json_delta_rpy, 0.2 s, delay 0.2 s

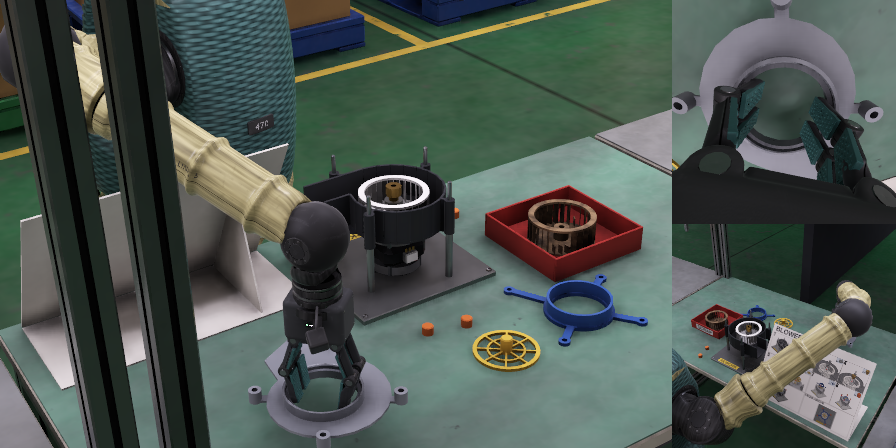R 869 -402 76, 0 0 -100, -84 -54 0, 61. Base. Camera 1816 -1129 987, -68 55 -49, 65 76 -4

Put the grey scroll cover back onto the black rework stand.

{"arm": {"position": {"x": -11.9, "y": 36.5, "z": 26.5}, "rotation": {"roll": -0.3, "pitch": 0.2, "yaw": 5.3}}}
